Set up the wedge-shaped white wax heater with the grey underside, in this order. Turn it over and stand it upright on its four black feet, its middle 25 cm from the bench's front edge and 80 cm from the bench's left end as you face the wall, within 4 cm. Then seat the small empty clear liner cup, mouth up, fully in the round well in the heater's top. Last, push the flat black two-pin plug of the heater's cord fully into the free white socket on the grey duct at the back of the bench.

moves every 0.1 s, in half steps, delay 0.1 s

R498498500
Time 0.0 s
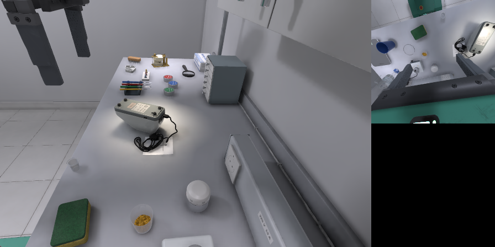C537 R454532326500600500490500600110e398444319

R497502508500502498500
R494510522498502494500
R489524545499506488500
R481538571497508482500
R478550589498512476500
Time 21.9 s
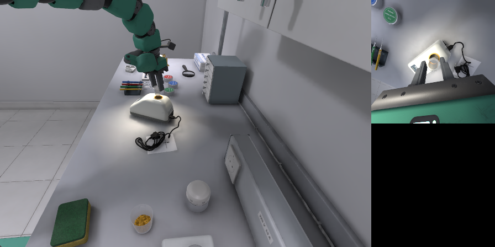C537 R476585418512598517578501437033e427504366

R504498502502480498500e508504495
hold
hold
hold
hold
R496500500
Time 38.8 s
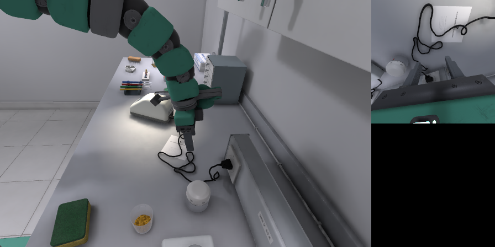C537 R505599360517599499515499599060e442507349

R442526556503520520500
R459516541503514514500
R474508524501508508500
hold
R498496504
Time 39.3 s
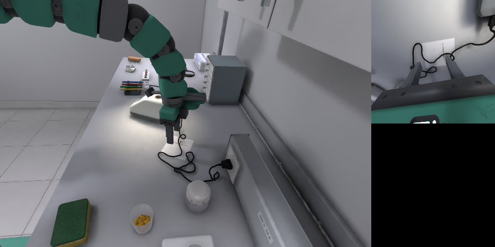C537 R494605371503600499528500596060e441510356

hold
hold
R496506504502500502500
R493516510
R491530517500500502500
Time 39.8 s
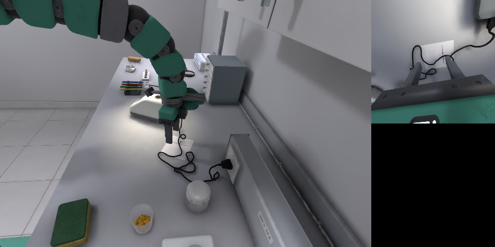C537 R493607372502600500528500596060e441512356

R488538523500500504500
R488540521502500504500
R491534513
R493526508
R498520502
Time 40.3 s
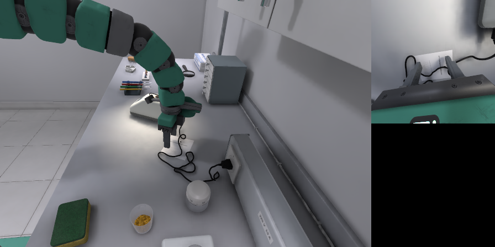C537 R491616377500600500528500596060e442520360

R498514498
R498510498
R498504500
hold
hold
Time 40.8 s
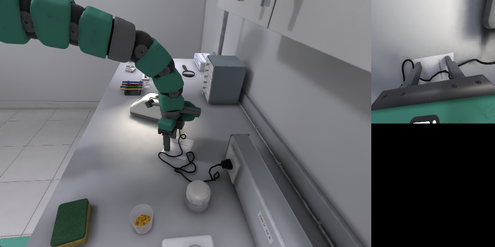C537 R491619377500600500528500596060e442522360

hold
R498498500
R498500500500502500500
R496500500500508500500
R494500500500514500500
R490500499500522500500
R488500497500530500500
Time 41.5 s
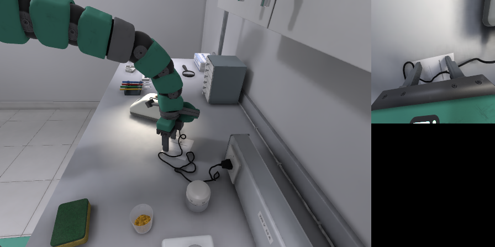C537 R490620377500600500537500593060e442521360

R486502499500534500500
R486500499500536500500
R486500501500536500500
R486500503500534500500
R486498503500534500500
